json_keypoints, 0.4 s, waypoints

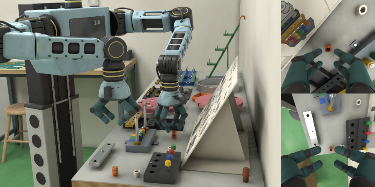R 404 -241 951, 0 0 -100, 98 20 0, 26, tips 19 -21 109, 19 21 109, -19 21 109, -19 -20 109. L 426 42 860, 0 0 -100, -47 -88 0, 28, tips 19 22 131, 19 -23 131, -19 -23 131, -19 23 131. Base. Camera 1009 -1029 1302, -53 81 -25, 84 54 -4
{"right": {"points": [403.7, -240.4, 1071.0, 381.6, -245.2, 951.0, 426.6, -235.8, 951.1], "thumb": [18.6, -21.4, 108.7], "index": [18.6, 20.8, 108.9], "middle": [-18.6, 21.1, 109.2], "ring": [-18.6, -20.5, 108.5]}, "left": {"points": [426.3, 41.8, 980.1, 415.1, 20.9, 860.1, 437.5, 63.5, 860.2], "thumb": [18.6, 21.6, 131.3], "index": [18.6, -22.7, 131.3], "middle": [-18.6, -22.7, 131.3], "ring": [-18.6, 22.8, 131.2]}, "base": [0.0, 0.0, 0.000]}

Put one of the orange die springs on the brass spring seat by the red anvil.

{"right": {"points": [403.1, -240.5, 1071.2, 380.7, -245.4, 951.2, 426.4, -235.9, 951.3], "index": [18.6, 20.9, 108.8], "middle": [-18.6, 21.0, 109.3], "ring": [-18.6, -20.5, 108.4]}, "left": {"points": [426.3, 41.6, 965.5, 418.8, 27.4, 845.5, 434.0, 56.2, 845.5], "thumb": [18.6, 15.7, 131.1], "index": [18.6, -15.8, 131.1], "middle": [-18.6, -15.8, 131.1], "ring": [-18.6, 15.8, 131.1]}, "base": [-0.1, -0.2, 0.000]}
